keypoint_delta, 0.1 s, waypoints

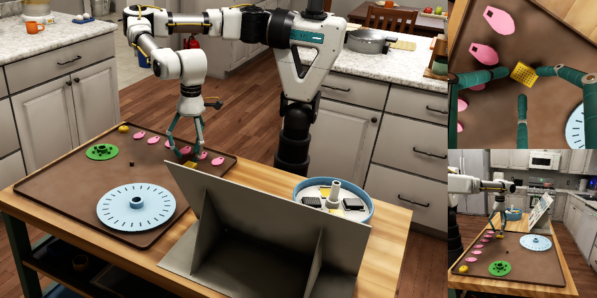R -70 673 1122, 0 100 0, -47 1 -88, 47, tips 0 -30 199, 26 15 199, -26 15 199. Base. Camera 728, 3 50 87, 100 -5 0

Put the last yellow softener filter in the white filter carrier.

R499510501504500506497500492t500496500i503502500m496502500 B500500500
